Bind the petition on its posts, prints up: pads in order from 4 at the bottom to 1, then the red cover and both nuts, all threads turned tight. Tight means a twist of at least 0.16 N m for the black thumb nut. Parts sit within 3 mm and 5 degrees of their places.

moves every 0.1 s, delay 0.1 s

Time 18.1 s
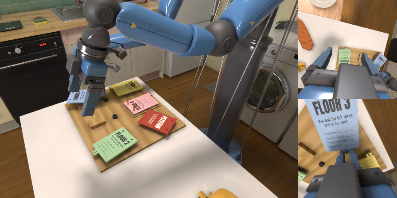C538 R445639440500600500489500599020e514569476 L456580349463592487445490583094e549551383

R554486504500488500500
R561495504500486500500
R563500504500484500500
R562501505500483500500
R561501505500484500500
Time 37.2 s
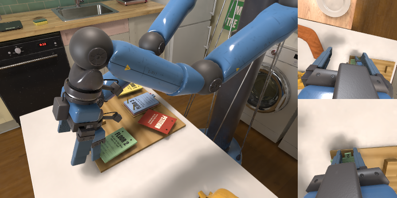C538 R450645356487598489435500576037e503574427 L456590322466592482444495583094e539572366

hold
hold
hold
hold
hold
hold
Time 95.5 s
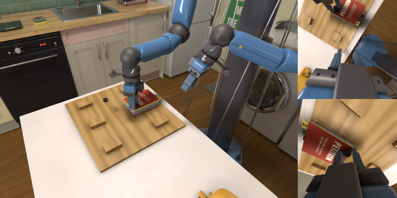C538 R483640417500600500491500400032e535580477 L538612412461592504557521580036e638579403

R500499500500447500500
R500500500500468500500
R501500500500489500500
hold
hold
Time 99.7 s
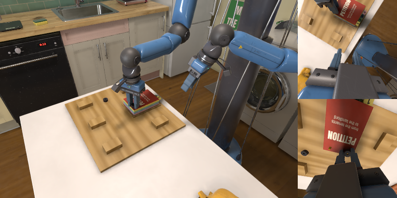C538 R483640417500600500588500453022e535580477 L538612412461592504557521580036e638579403

R500500500500497500500
R500500500500493500500
R500500500500486500500
R500500500500468500500
R500500500500451500500
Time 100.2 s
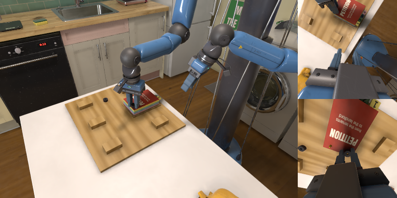C538 R483640417500600500595500470022e535580477 L538612412461592504557521580036e638579403

R500500500499445500500
R500500500499444500500
R500500500500443500500
R500500500500442500500
R500499500500443500500
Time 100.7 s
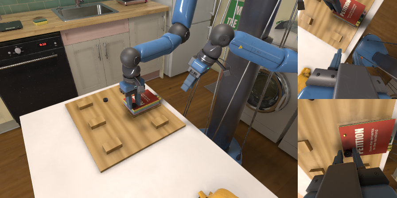C538 R483640417500600500572500569032e535581478 L538612412461592504557521580036e638579403

R500499500500443500500
R500500500500443500500
R500500500500443500500
R500500500500443500500
R500500500500443500500
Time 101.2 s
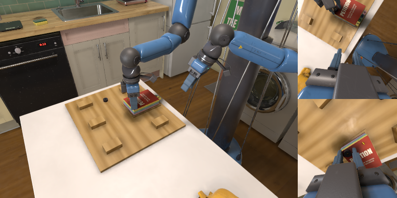C538 R483640417500600500461500592032e535580477 L538612412461592504557521580036e638579403

R500500500500443500500
R500499500500443500500
R500499500500443500500
R500500500499443500500
R501500500499443500500
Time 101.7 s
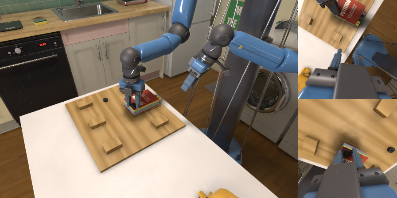C538 R483640416501600500400501507032e535580477 L538612412461592504557521580036e638579403

R501500501500443501500
R500500500500443501500
R500500500500443500500
R500499500500443500500
R500500500500443500500
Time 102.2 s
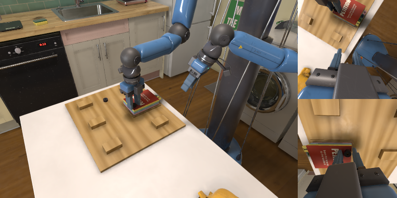C538 R483640417500600500439500421032e535581478 L538612412461592504557521580036e638579403

R500500500500443500500
R500500500500443500500
R500499500500443501500
R500499500500447500500
R500500500500467500500
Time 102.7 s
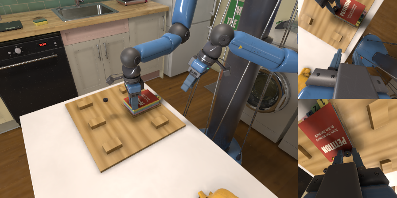C538 R483640417500600500542500409032e535580477 L538612412461592504557521580036e638579403

R500500500500489500500
hold
hold
R500500500500501500468
R500500500500503500500
R500500500500507500500
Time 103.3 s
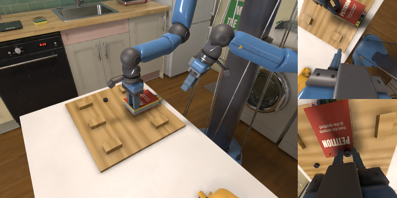C538 R483640417500600500559500419032e535580477 L538612412461592504557521580036e638579403

R500499500500514500500
R500499500499532500500
R500500500500549500500
R500500500500556500500
R500500500500557500500
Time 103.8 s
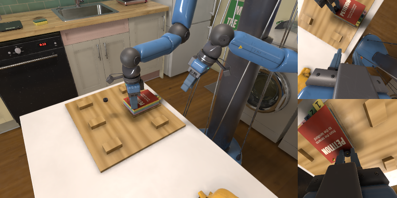C538 R483640417500600500514500401022e535580477 L538612412461592504557521580036e638579403

R500500500500557500500
R500500500500557500500
R500500500500557500500
R500500500500557500500
R500500500500557500500
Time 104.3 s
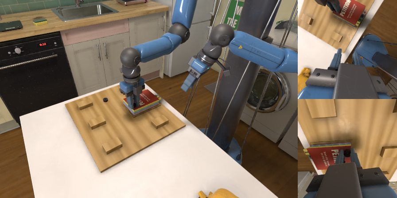C538 R483640417500600500412500452022e535580477 L538612412461592504557521580036e638579403

R500500500500557500500
R500500500500557500500
R500500500500557500500
R500500500500557500500
R500500500500557500500
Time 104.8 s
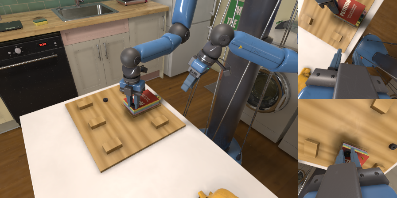C538 R483640417500600500411500546022e535581478 L538612412461592504557521580036e638579403

R500500500500558500500
R500500500500557500500
R500500500500557500500
R500500500500557500500
R500500500500557500500
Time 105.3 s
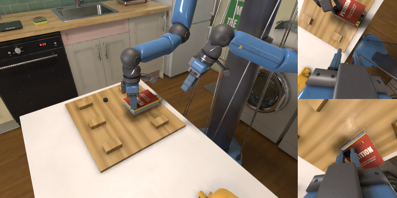C538 R483640417500600500501500600022e535581478 L538612412461592504557521580036e638579403

R500500500500558500500
R500500500500557500500
R500500500500557500500
R500500500500557500500
R500500500500557500500
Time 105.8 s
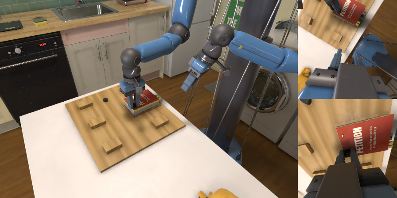C538 R483640417500600500590500544022e535580477 L538612412461592504557521580036e638579403

R500500500500558500500
R500500500500554500500
R500500500500532500500
R500500500500511500500
hold
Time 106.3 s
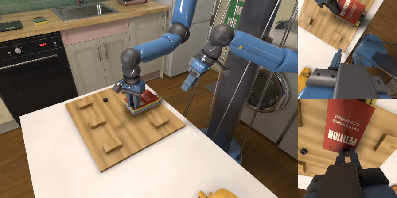C538 R483640417500600500589500454022e535580477 L538612412461592504557521580036e638579403

hold
R500500500500498500511
R500500500500497500500
R500500500499493500500
R500500500499486500500
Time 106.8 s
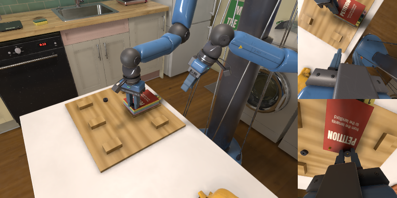C538 R483640417500600500589500454030e535580477 L538612412461592504557521580036e638579403

R500500501500468500500
R500499500500451500500
R500499500500445500500
R500500500500443500500
R500500500500443500500
